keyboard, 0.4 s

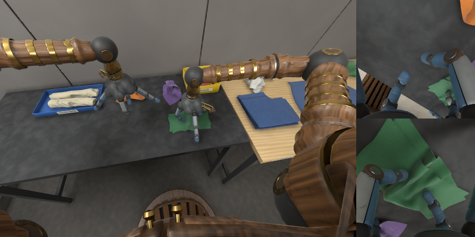R 67 630 455, 0 100 0, -98 0 -19, 51, tips 0 -35 178, 145 0 158, 0 35 177, -145 0 158. L -242 517 445, 0 100 0, -17 0 98, 40, tips 0 30 179, 146 0 158, 0 -30 179, -144 0 160. Base. Head -10 54. Camera 648, 0 81 58, 100 0 0

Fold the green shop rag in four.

R> a5 f2 s2 x36 thumb 0 11 -5 index -10 0 8 middle 0 -13 -6 ring 10 0 8 L> x1
